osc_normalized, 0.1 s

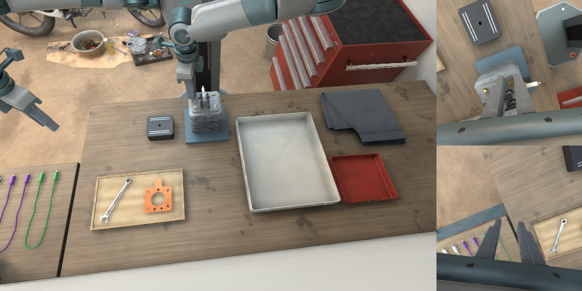R 558 -511 227, 0 0 -100, 52 85 0, 33. L 450 -63 186, 0 0 -100, -97 23 0, 18. Base. Camera 973 -44 813, -43 7 -90, 12 99 2

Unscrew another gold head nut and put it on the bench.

[0.000, 0.000, 0.000, 0.000, 0.000, 0.000, 0.48, -0.009, 0.006, -0.002, 0.000, 0.001, -0.333, 0.72, 0.000, 0.000, 0.000]
